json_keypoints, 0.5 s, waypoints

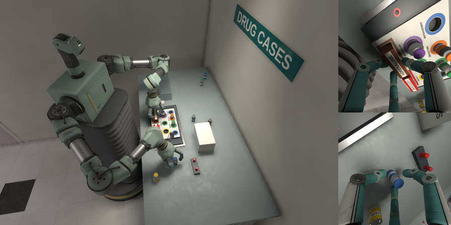R 563 -166 41, 39 4 -92, 72 -64 27, 42, tips 0 -29 146, 25 15 146, -25 15 146. L 362 108 67, 0 -12 -99, 92 39 -4, 30, tips 0 26 146, 17 -13 144, -17 -13 144. Base. Camera 689 -615 947, -20 64 -74, 97 25 -4
{"right": {"points": [516.5, -170.9, 151.6, 540.6, -145.9, 32.5, 585.6, -185.6, 49.6], "thumb": [0.0, -29.1, 146.4], "index": [25.2, 14.9, 146.2], "middle": [-25.4, 14.6, 146.5]}, "left": {"points": [361.3, 122.7, 185.6, 384.9, 118.2, 65.4, 338.8, 98.4, 67.6], "thumb": [0.0, 26.2, 146.3], "index": [16.7, -13.2, 144.3], "middle": [-17.5, -13.1, 144.0]}, "base": [0.0, 0.0, 0.000]}

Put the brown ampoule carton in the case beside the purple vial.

{"right": {"points": [516.5, -170.8, 151.7, 540.6, -145.8, 32.7, 585.6, -185.5, 49.8], "thumb": [0.0, -28.7, 146.5], "index": [25.4, 14.8, 146.1], "middle": [-25.4, 14.2, 146.7]}, "left": {"points": [336.6, 122.4, 168.7, 371.3, 115.6, 52.7, 339.1, 101.7, 49.2], "thumb": [0.0, 17.5, 143.1], "index": [13.6, -8.3, 142.4], "middle": [-13.9, -8.3, 142.4]}}
